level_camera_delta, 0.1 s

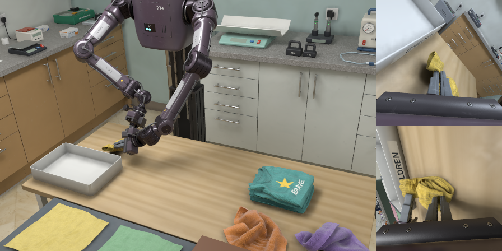R -330 957 1672, -36 71 -61, 36 71 61, 5. L -372 937 1580, -81 43 41, 6 -62 78, 2. Base. Camera 985, -2 47 88, 100 5 0

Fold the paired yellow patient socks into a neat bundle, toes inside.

R500500500500500500502 L502498501487509506501 B500500500
